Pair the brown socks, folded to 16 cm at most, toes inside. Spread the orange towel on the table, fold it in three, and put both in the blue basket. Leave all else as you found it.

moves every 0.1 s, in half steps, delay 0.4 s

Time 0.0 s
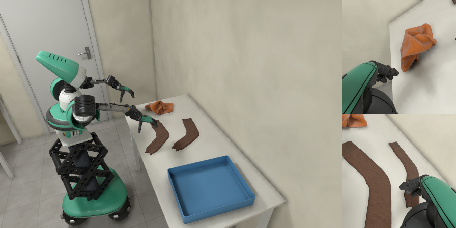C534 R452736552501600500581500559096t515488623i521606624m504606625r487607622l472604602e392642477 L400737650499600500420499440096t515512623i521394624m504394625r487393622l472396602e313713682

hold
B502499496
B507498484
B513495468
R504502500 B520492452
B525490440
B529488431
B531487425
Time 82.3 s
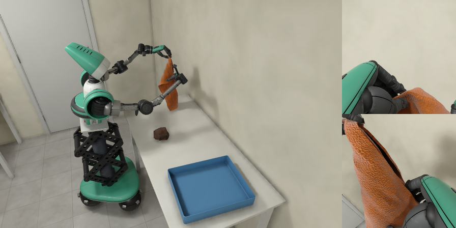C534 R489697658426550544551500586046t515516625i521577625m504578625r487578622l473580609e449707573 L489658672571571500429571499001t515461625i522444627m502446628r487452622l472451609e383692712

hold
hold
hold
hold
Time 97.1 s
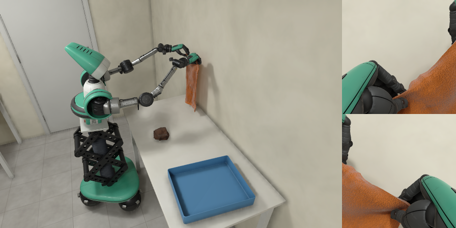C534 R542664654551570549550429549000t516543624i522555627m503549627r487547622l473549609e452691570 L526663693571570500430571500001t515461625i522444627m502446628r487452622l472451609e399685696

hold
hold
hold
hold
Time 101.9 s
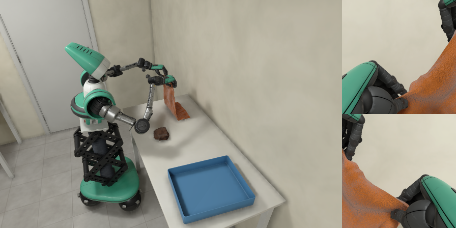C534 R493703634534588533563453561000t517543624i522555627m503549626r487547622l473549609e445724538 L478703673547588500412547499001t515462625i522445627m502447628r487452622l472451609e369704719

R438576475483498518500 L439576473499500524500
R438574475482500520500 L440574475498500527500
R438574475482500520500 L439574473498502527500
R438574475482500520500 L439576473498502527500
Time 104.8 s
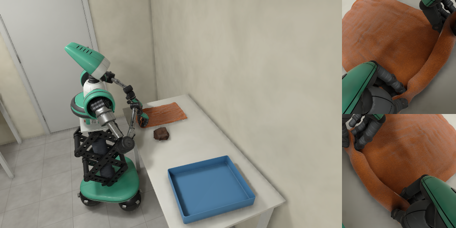C534 R430771609471595488567529568000t517545622i522559627m503553625r487558623l471558610e420741515 L414771647471595489404471501005t516462624i522442627m503442626r486442623l471442610e350719719

R499500498m499499500 L497500499498500501500t500498500
R496500495499500503500 L494500500t500497500i500499500m500499500r500502500l500502500
R493498492498500505500 L486500503498500505500t500491499i500502500m500501500r500504500l500504500
R488498487495500509500 L481498508497500508500t501485497i500506499m500503499
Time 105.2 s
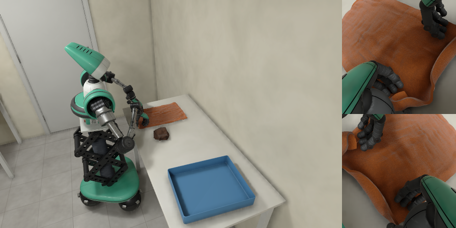C534 R430771609471595488567529568038t515520624i521573625m505573625r488572622l472574609e420741515 L414771647471595489404471501039t515480624i521426625m504427625r487428621l472427609e350719719

R486498482494502511500 L476498510496498512500t501484496i500508499m500504499
R485498478493502514500 L470498510495498515500t501491498i500505499r500502500l500502500
R481498475493502514500 L465498510493498516500t500500501i500501500m500502500r500503500l500503500
R479498476493502516500 L464498512493498516500t499505502r500503500l500503500
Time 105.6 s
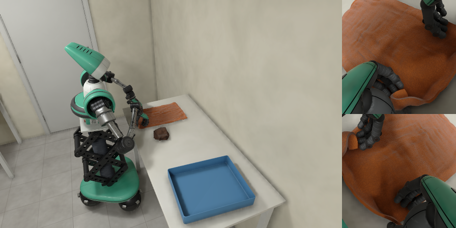C534 R429771608470594488567530568035t515521624i521572625m504572625r487572622l472574610e420741515 L413771647470595488405470501034t515476624i521427625m504427625r487429621l472427609e349718720

R479498476493502516500 L466498512493498516500t499505502i500498501m500501501r500503500l500503500
R481498475493500516500 L466498512495500515500t499504501
R482498477493500514500 L468498511495500515500t500503501r500502500l500502500
R485494480492502512500 L470494510495498515500m500501500r500502500
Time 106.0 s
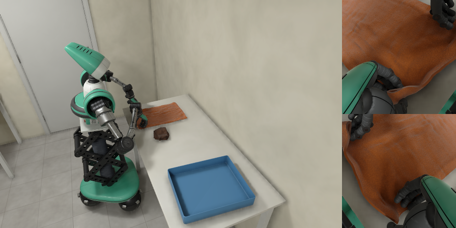C534 R426771604461591484565539565035t515521624i521572625m504572625r487572622l472574610e419740513 L407771649461591484408461501015t516463621i521434624m504431624r487433621l472431609e345716721

R491486484493504509500 L479486513496496512500t500502501
R501476491495504504500 L490476513500496506500l500501500
R517464500498506496500 L510464515504496498500t500506500i500498500m500498500r500493500l500494500
R535458512501506487500 L532456515507494491500t500508500i500496500m500496500r500491500l500491500
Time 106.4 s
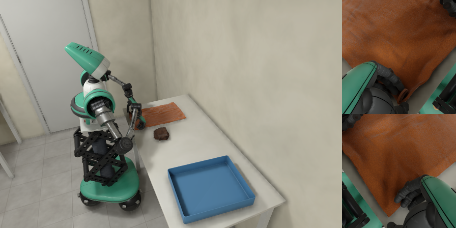C534 R421770599452585480561549563035t515521624i521572625m504572625r487572622l472574610e418739511 L400770652452586480412452502021t515468623i521432625m504432625r487436621l472434609e341713722

R550454523504508479500 L551454520512490482500r500492500
R562456531507510474500 L566456523516490476500
R565462532508510471500 L568460524515490474500
R561468529508510471500 L563466522514490475500
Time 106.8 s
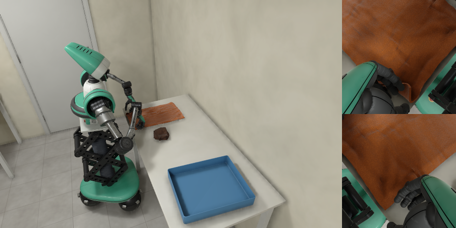C534 R421766597449583479561552559035t515521624i521572625m504572625r487572622l472574610e420738511 L398766654449583479415448500024t515471624i521432625m504432625r487436622l472434610e339710723

R548476523505508476500 L551476518513492479500e522496500
R533482517504504483500 L536484514509496485500
R519490510503502490500 L522490506505498491500
hold
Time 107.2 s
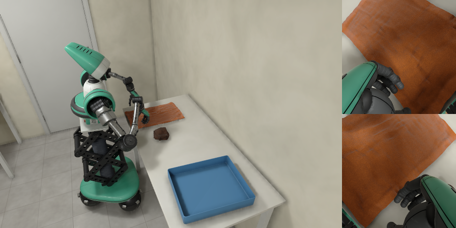C534 R433757602462591485572539557035t515521624i521572625m504572625r487572622l472574610e426737517 L410758659463592484408461490034t515478624i521429625m504428625r487428622l472426609e344709723

R503500501 L502498499
R500500500
hold
R501498502t500497500i500504500m500504500r500504500l500504500 L501500502t500503500i500497500m500497500r500497500l500497500
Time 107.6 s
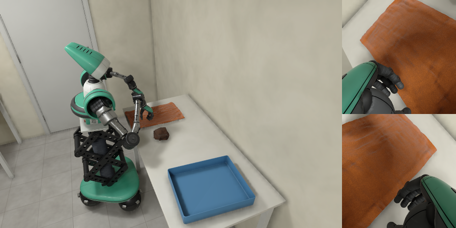C534 R441754606474596489579528555035t515521624i521572625m504572625r487572622l472574610e429736520 L419754662474596489405472484035t515478624i521428625m504428625r487428622l472426609e347709723

R510500504501500497500t500496500 L510500504t500504500i500496500m500496500r500496500l500496500
R523502510 L523500510501500497500
R543502521500502496500 L545502516502498495500
R562502531502502495500 L566504523504498494500
R579504541503502492500e526492533 L584504531503500492500
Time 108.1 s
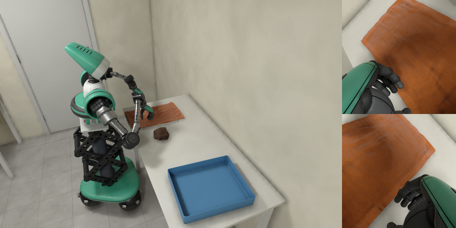C534 R442754606474596489579527555038t515520624i521574625m504574625r487574622l472576610e429736520 L419754662474596489405473484037t515479624i521427625m504427625r487426622l472424610e347709723

R592506545504502490500 L597504536505500491500
R597506547504502490500 L602504538504498490500
R597506547504502490500 L602504538504498490500
R597504547504504490500 L602504538504500490500e553504481
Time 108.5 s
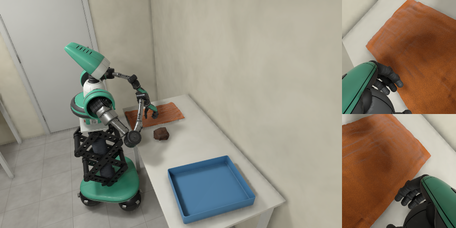C534 R452754611477597491580524554043t515518624i521576625m504576625r487576622l472578610e431736524 L430755666477597491404476483042t515482624i521425625m504424625r487424622l472422609e351711722

R598504549504504490500 L602506538505500491500e556500477
R599506548504502488500 L602506538506498489500e557502475
R599506548504502488500 L602506538506498489500e557504470
R599508546504502490500 L602508538504498490500e558502468
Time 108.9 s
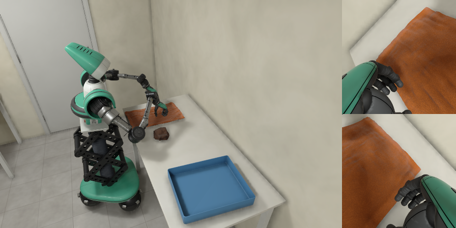C534 R471756620483598493582518554043t515518624i521576625m504576625r487576622l472578610e436734532 L450756673483598493403482482042t515482624i521425625m504424625r487424622l472422609e362714719

R597508547504502490500 L601508537504500490500
R586510543503502490500 L592510534505500491500
R573510537503502492500 L577510529503498492500
R554508526 L556508520502498495500
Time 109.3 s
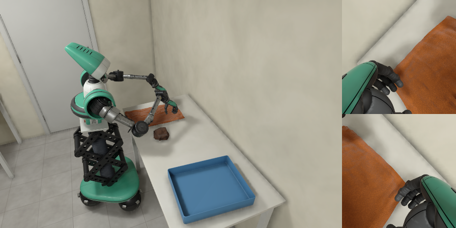C534 R491757630490599495584512553043t515518624i521576625m504576625r487576622l472578610e441731543 L471757681489599496403488481042t515482624i521425625m504424625r487424622l472422609e373714713

R535506516502502495500 L536504514
R516500508 L517500506
L505500502501500497500
hold
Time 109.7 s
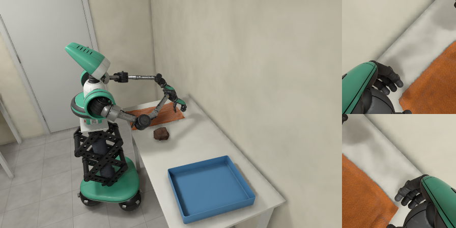C534 R508759638494600496585507552043t515518624i521576625m504576625r487576622l472578610e444726555 L489760687493600498402493480042t515482624i521425625m504424625r487424622l472422609e385714706

hold
R500500500
R503510503 L501510502
R509530507 L503528503
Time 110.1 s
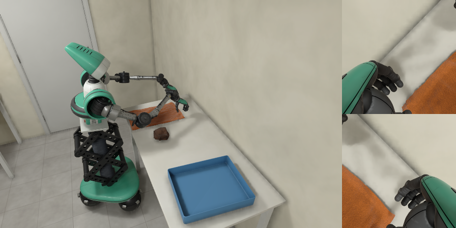C534 R511760639496600497585505552043t515518624i521576625m504576625r487576622l472578610e445725559 L492760688494600499402494480042t515482624i521425625m504424625r487424622l472422609e388713703

R513548510501500502500 L506548504
R513560510 L506558504
R509556507 L505556502
R503544503 L503544501
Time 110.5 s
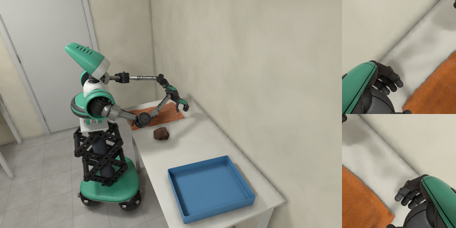C534 R512761640496600497585505552043t515518624i521576625m504576625r487576622l472578610e445725559 L492761689495600499402495480042t515482624i521425625m504424625r487424622l472422609e388714703

R502530499 L500528500
R500522500 L497520499
R500514500 L500514500
hold
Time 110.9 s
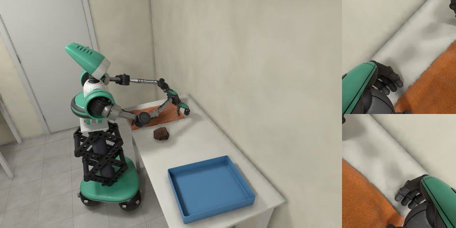C534 R514772642495600497585506552043t515518624i521576625m504576625r487576622l472578610e443726563 L494772689494600499402494480042t515482624i521425625m504424625r487424622l472422609e389717700

hold
Rt500503500i500498500m500498500r500497500l500499500 Lt500497500i500502500m500502500r500503500l500502500
R497508499t500505500i500496500m500496500r500495500l500497500 L497504499t500495500i500504500m500504500r500505500l500504500
R495508498m500496500r500495500 L494504500r500505500
